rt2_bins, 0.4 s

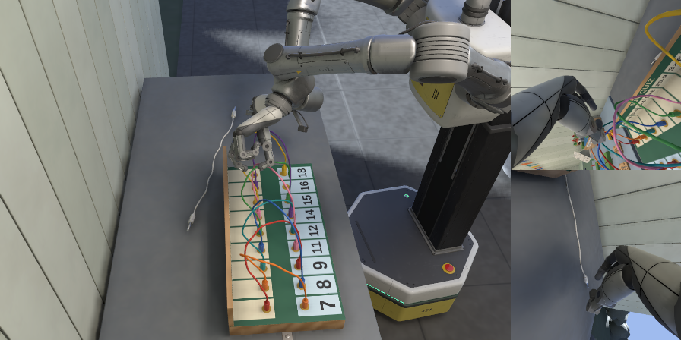R 602 -149 90, -5 -71 -71, 99 -12 5, 11, tips 17 32 122, 18 70 123, 7 47 80, -11 43 71. L 721 294 282, 8 70 -70, -100 7 -5, 11, tips 17 -31 122, 18 -70 124, 7 -47 80, -11 -43 71. Base. Camera 875 1054 1056, -14 -69 -71, -98 20 0

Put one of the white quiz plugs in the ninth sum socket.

0 128 128 128 128 128 128 229 128 128 128 128 128 128 128 128 128 128 128 128 128 128 128 128 128 128 228 128 128 128 128 128 128 128 128 128 128 128 128 188 115 109
